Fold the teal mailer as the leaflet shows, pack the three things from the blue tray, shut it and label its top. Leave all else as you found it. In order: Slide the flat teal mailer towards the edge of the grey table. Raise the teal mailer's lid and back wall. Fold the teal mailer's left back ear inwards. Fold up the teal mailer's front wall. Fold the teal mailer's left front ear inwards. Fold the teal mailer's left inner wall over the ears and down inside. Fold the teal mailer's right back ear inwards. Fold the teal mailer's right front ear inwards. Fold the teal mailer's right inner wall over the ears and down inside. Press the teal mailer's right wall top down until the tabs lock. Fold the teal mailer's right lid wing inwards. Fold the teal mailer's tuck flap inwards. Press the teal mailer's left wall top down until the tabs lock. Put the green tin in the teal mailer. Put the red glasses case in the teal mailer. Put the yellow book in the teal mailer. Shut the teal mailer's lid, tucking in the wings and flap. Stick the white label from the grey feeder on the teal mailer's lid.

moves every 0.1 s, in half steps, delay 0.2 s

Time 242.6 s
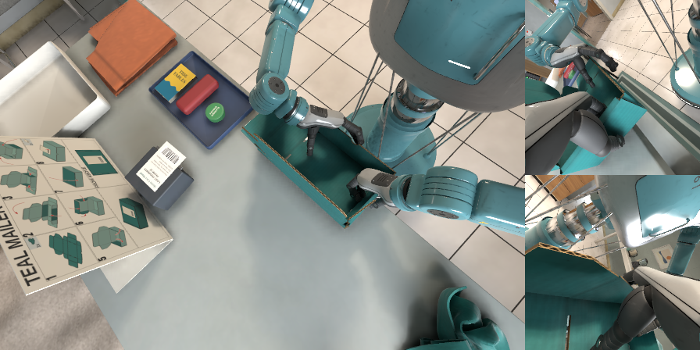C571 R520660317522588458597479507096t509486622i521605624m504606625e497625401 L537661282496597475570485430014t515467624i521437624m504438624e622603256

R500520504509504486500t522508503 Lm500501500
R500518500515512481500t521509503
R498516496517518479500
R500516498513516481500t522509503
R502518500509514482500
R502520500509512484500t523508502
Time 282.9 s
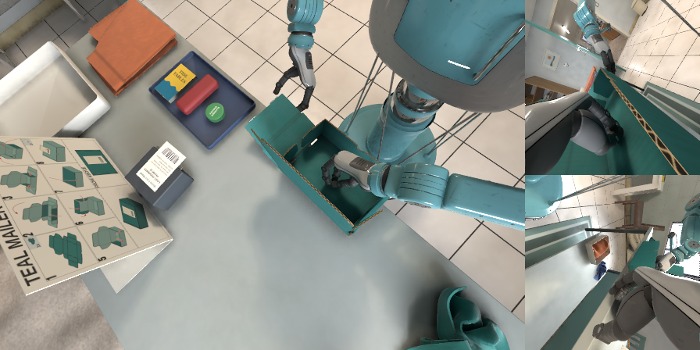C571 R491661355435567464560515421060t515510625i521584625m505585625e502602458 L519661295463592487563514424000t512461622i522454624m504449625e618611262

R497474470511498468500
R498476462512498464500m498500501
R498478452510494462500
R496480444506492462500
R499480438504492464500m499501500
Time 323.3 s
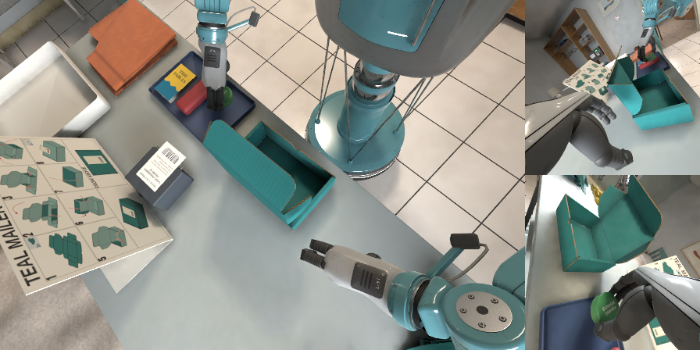C571 R454639346480598499488497401048t515512624i521576625m504574625e454615438 L513623251488598517596516475061t515492624i521415626m504415625e598582277

R584500416496496504500
R560502403494496504500
R517504393496496504500
R481506395
R473504433498498502500
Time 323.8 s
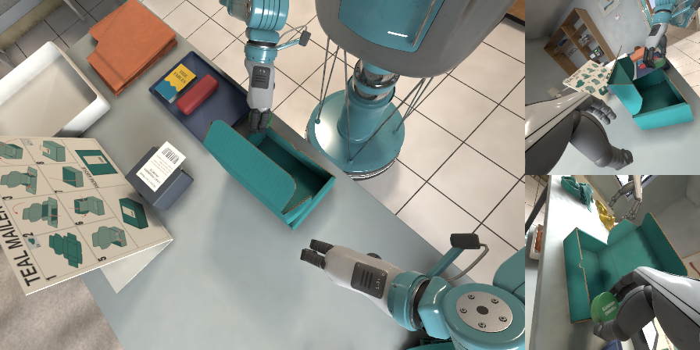C571 R478638326476597494492492401048t515512624i521576625m504574625e465625413 L513623251488598517596516475061t515492624i521415626m504415625e598582277

R487502475
R496500500498500500500
R498500502
hold
hold
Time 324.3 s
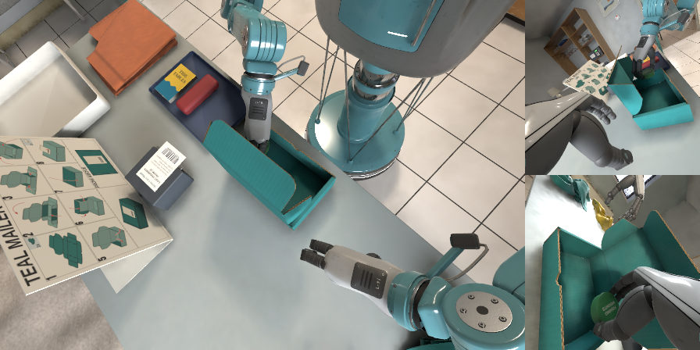C571 R475639312474596493493491401048t515512624i521576625m504574625e467623402 L513623251488598517596516475061t515492624i521415626m504415625e598582277

R494526496504500496500
R488554489508500490500
R487566485513500489500
R489564485510500490500
R490558490506500494500
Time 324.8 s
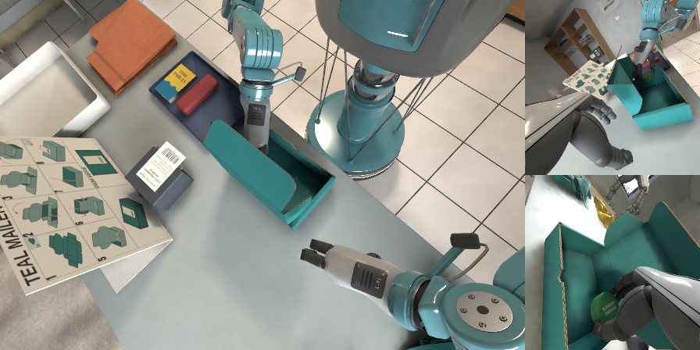C571 R474644311478597496493494400048t515512624i521576625m504574625e467624402 L513623251488598517596516475061t515492624i521415626m504415625e598582277

R494554494
R496542498
R498530500500500500500
R500516500
hold
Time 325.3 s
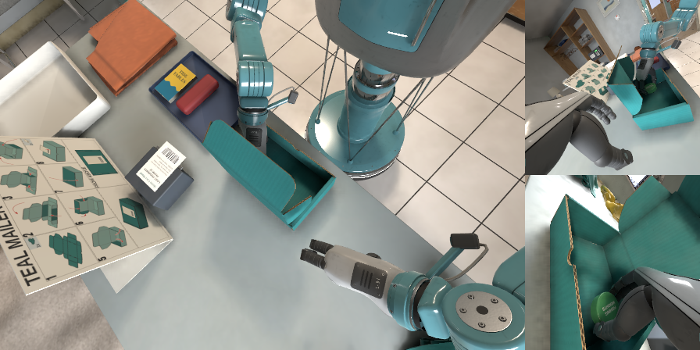C571 R472659308482598501493500400048t515512624i521576625m504574625e469625402 L513623251488598517596516475061t515492624i521415626m504415625e598582277

hold
hold
Rt500514499i500491499m500495499
Rt499500500i500499500m500499500
Rt500499500i500501500m500501500
Rt500499500i500502500m500502500
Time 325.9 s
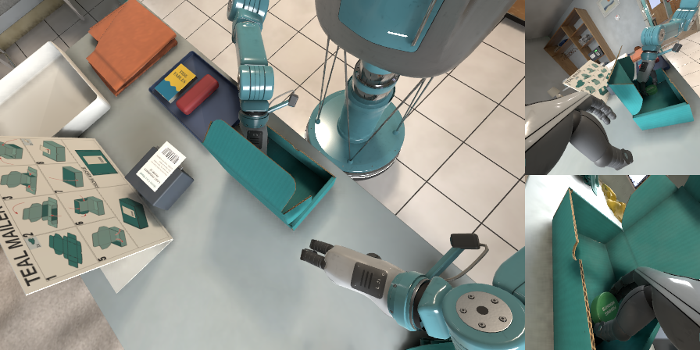C571 R472661308482598501493500400048t515512624i521576625m504574625e470626402 L513623251488598517596516475061t515492624i521415626m504415625e598582277

Rt500499500i500502500m500503500
Rt500498500i500503500m500503500
Rt500493500i500508500m500510500
Ri500510500m500511500
Rt500497500
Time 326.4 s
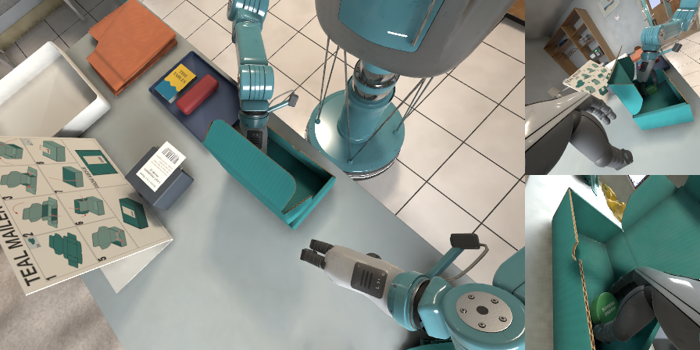C571 R472661308482598501493500400055t515509624i522579625m504578626e470626402 L513623251488598517596516475061t515492624i521415626m504415625e598582277

hold
hold
hold
R500486500
R500458500
R500426500
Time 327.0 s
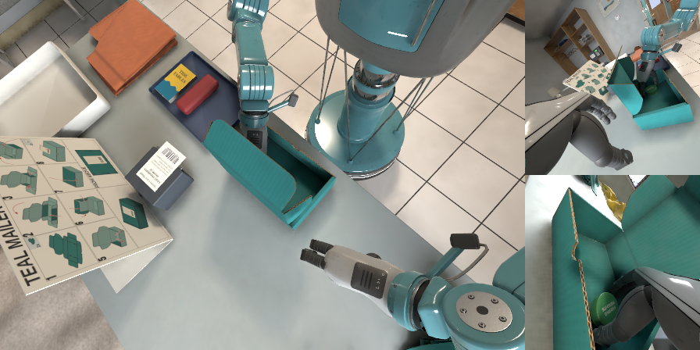C571 R472661308482598501493500400070t515504625i522589625m504589626e470626402 L513623251488598517596516475061t515492624i521415626m504415625e598582277

R504402504496500504500
R513406525494500506500
R530434557496500504500
R536466588498496502500
R525490607500490498500
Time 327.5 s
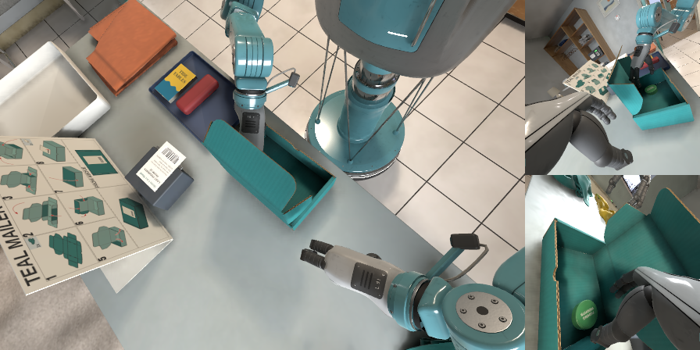C571 R473642310480598498493497400070t515504625i522589625m504589626e466623400 L513623251488598517596516475061t515492624i521415626m504415625e598582277

R489502608504478494500
R442506596508462490500
R408504584511452488500
R395504577509450486500
R389504573509452486500
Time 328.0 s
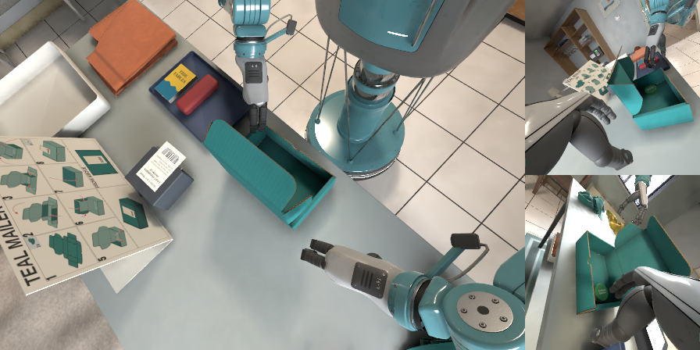C571 R473638335483598497509498400070t515504625i522589625m504589626e459621423 L514623251488598517596516475061t515492624i521415626m504415625e598582277

R387506567507456486500
R387508563507456486500
R387510563507456488500
R395520557506458490500
R408544550506464490500
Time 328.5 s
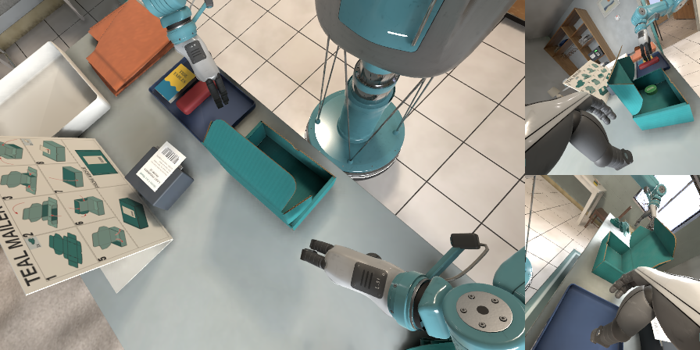C571 R445640354496600499549501413070t515504625i522589625m504589626e446603443 L513623251488598517596516475061t515492624i521415626m504415625e598582277

R436548535504474494500
R471528517502486498500
hold
hold
R502502498
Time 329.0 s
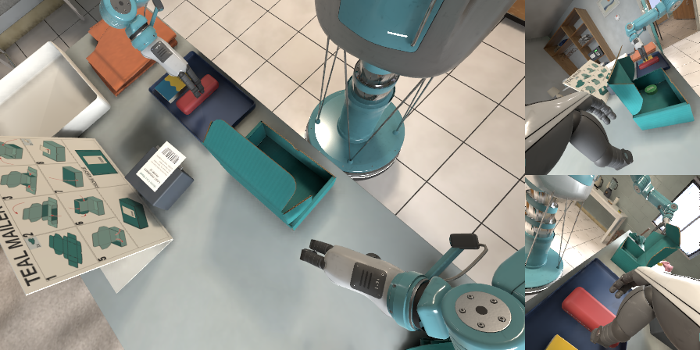C571 R425648366503600502571499429070t515504625i522589625m504589626e443601437 L513623251488598517596516475061t515492624i521415626m504415625e598582277

hold
hold
hold
R502500500
hold
hold
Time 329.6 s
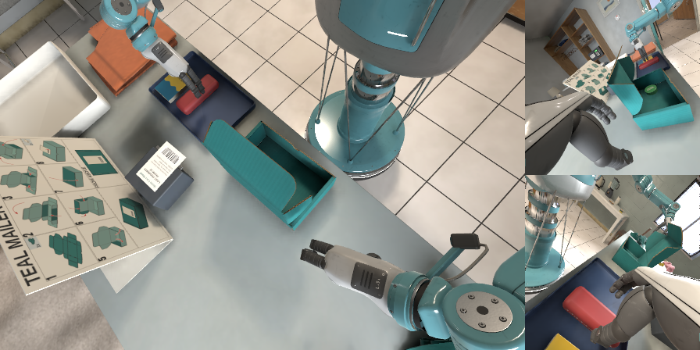C571 R425648365502600502571500429070t515504625i522589625m504589626e443601437 L513623251488598517596516475061t515492624i521415626m504415625e598582277

hold
R500524498t500501500i499500500
R500546498
R500548498
R500536500
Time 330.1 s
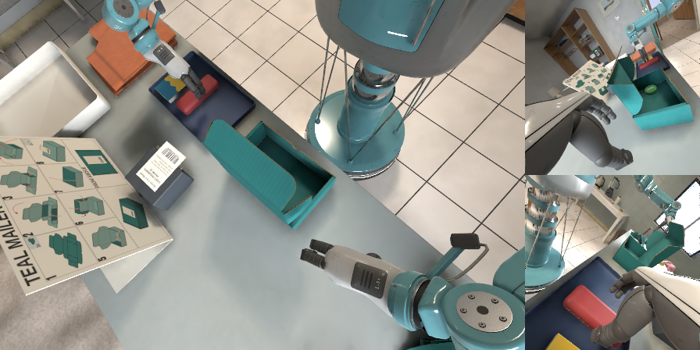C571 R425651365502600502571500429070t515504625i521589625m504589626e444602437 L513623251488598517596516475061t515492624i521415626m504415625e598582277

R500532500
R500528500
R500518500
hold
hold
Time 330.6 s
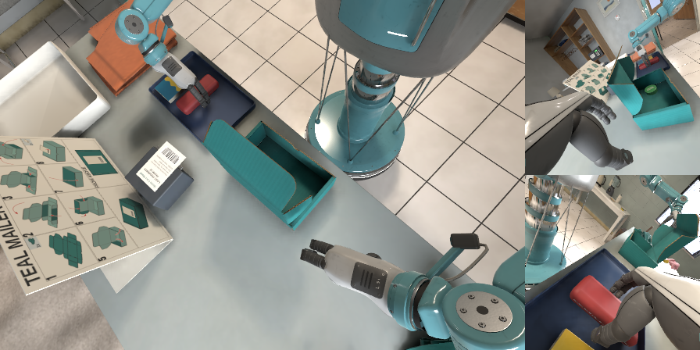C571 R425660365503600502571500429069t515505624i521589625m504589626e446605435 L513623251488598517596516475061t515492624i521415626m504415625e598582277

hold
hold
hold
R498498500
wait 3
Rt500504500i500495500m500495500
hold
Rt500504500i500495500m500495500
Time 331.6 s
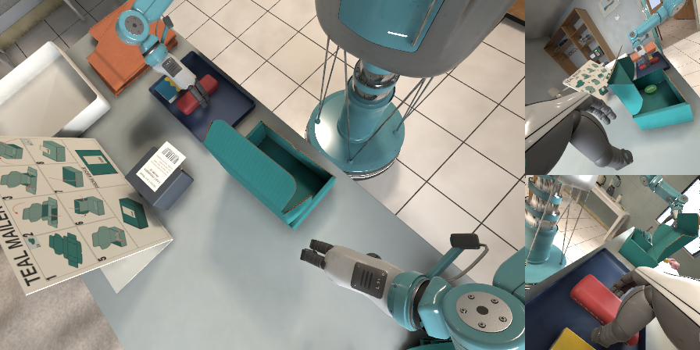C571 R425660365502600502571500429069t515505624i521589625m504589626e446606435 L513623251488598517596516475061t515492624i521415626m504415625e598582277

Rt500504500i500495500m500495500
Rt500504500i500495500m500495500
Rt500504500i500495500m500495500
Rt500504500i500495500m500494500
Rt500504500i500495500m500494500
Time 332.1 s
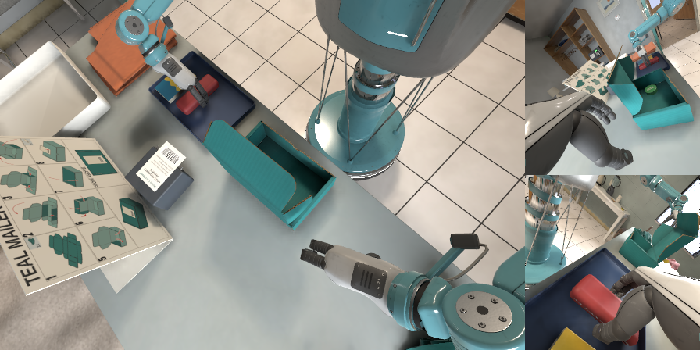C571 R425660365502600502571500429055t515511625i521581625m504581626e446606435 L513623251488598517596516475061t515492624i521415626m504415625e598582277

Rt500499500i500495500m500499500
Rt500505499i500498499m500498499
Rt501516498i500492499m500495498
Rt502526496i500487498m500492498
Rt502527495i500484497m500491498
Rt501528494i500482496m500489497
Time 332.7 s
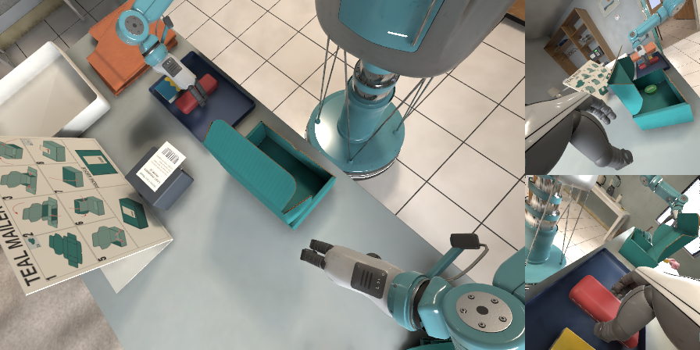C571 R425660365502600502571500429048t515513624i521576625m504576625e446606435 L513623251488598517596516475061t515492624i521415626m504415625e598582277

hold
hold
R500474500
R500446500
R504416498500502500500
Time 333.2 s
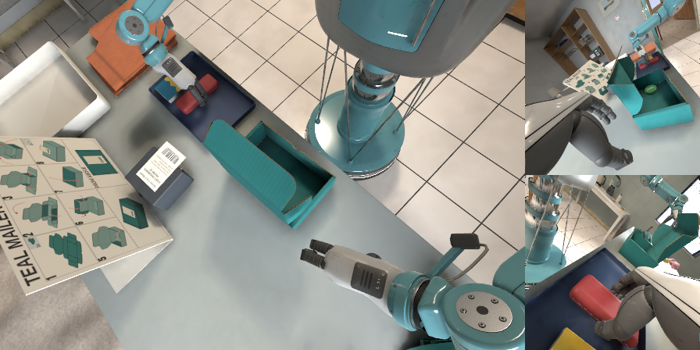C571 R425660365502600502571500429046t515515624i521576625m504576625e446606435 L513623251488598517596516475061t515492624i521415626m504415625e598582277

R516406493500508500500
R551424472498526500500
R588454452496544500500
R609476441494554498500
R615486437494558498500
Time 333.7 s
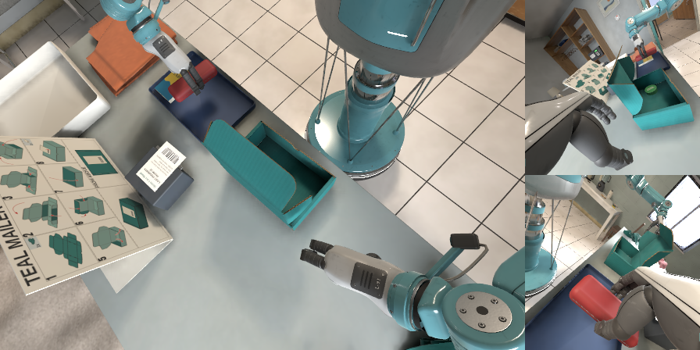C571 R432641361502600501561500421046t515515624i521576625m504576625e444600440 L513623251488598517596516475061t515492624i521415626m504415625e598582277

R613490435494558498500
R609492435494558498500e530556465
R599494436494558500500e540570446
R589496438494560500500
R579498437492560500500
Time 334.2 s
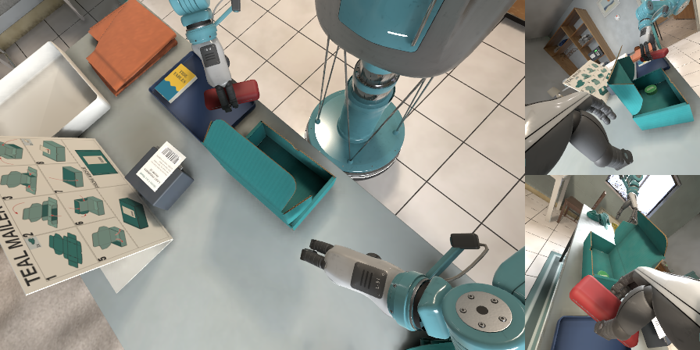C571 R461637344501600496514496401046t515515624i521576625m504576625e449608440 L513623251488598517596516475061t515492624i521415626m504415625e598582277

R577500437492558500500
R577498437494558500500
R575498433494558500500
R568500415494552500500
R561500395496544502500
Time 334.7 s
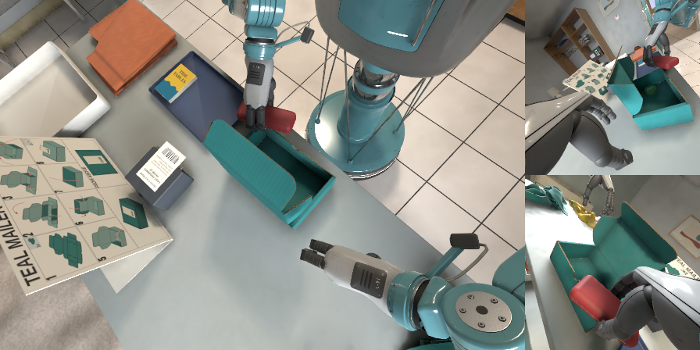C571 R482637327499600491462491408046t515515624i521576625m504576625e466626417 L513623251488598517596516475061t515492624i521415626m504415625e598582277

R549502380496534502500
R537504382496526502500e553466394
R519504425498514500500e521470435
R503502472
hold
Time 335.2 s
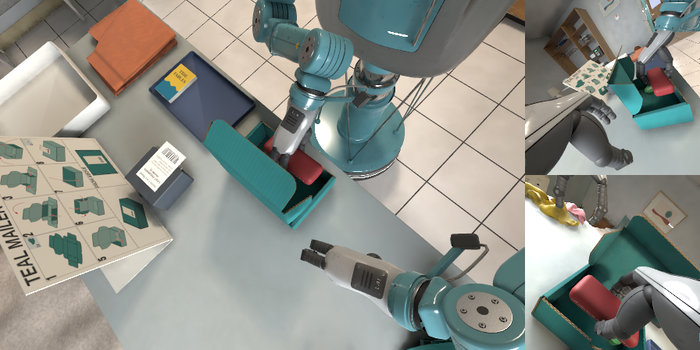C571 R495638300494599489434488426046t515515624i521576625m504576625e486626386 L514623251488598517596516475061t515492624i521415626m504415625e598582277

R496500500
hold
R496514496502500498500e490496500
R490540492506502494500e480492497
R487560487510502490500e486494499
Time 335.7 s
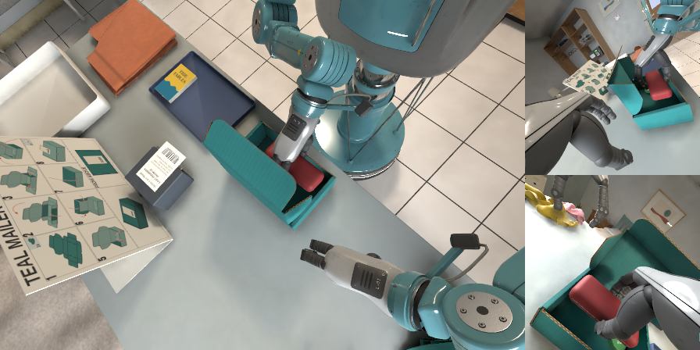C571 R495638298495599489434488426046t515515624i521576625m504576625e487624383 L513623251488598517596516475061t515492624i521415626m504415625e598582277

R487566487512500491500e498500500
R490562490508500492500e504504502
R492558494504500494500
R494548496t503527494i499482496m501489498
R496536498
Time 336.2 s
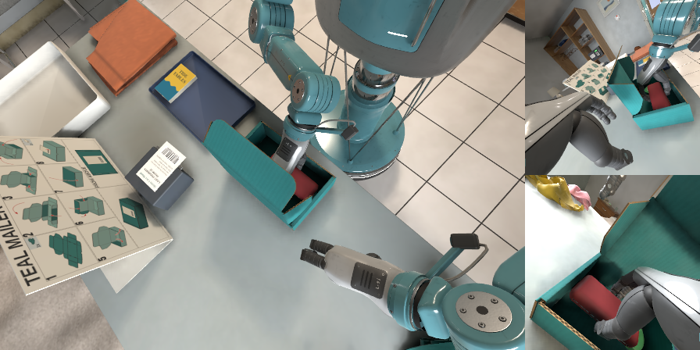C571 R493653296502600497433499426046t515515624i521576625m504576625e485623383 L513623251488598517596516475061t515492624i521415626m504415625e598582277

R500522498
R500510500
hold
hold
Rt500514498i500491499m500495499
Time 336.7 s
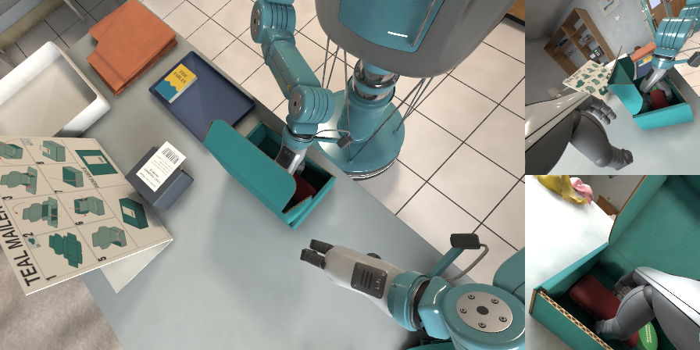C571 R492660295503600497433500426046t516515624i521576625m504576626e486625384 L513623251488598517596516475061t515492624i521415626m504415625e598582277

Rt499500500i500499500m500499500
Rt500499500i500501500m500501500
Rt500499500i500502500m500502500
Rt500499500i500502500m500503500
Rt500498500i500503500m500503500
Rt500493500i500508500m500508500
Rt500495500
Rt499497500m500505499
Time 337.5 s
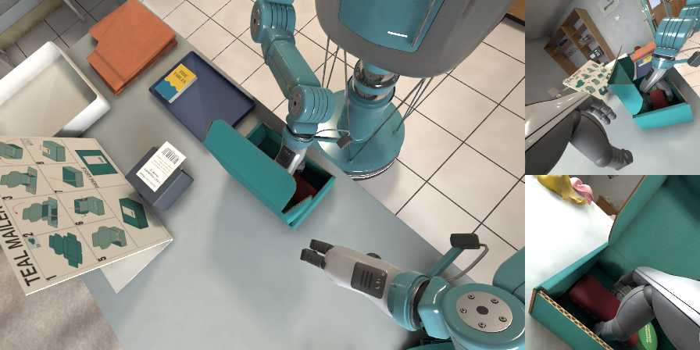C571 R492660295503600497433500426054t516511625i521580625m504580626e486625385 L513623251488598517596516475061t515492624i521415626m504415625e598582277

Rt499500500
hold
hold
R500484500
R500456500
R502426500500500502500
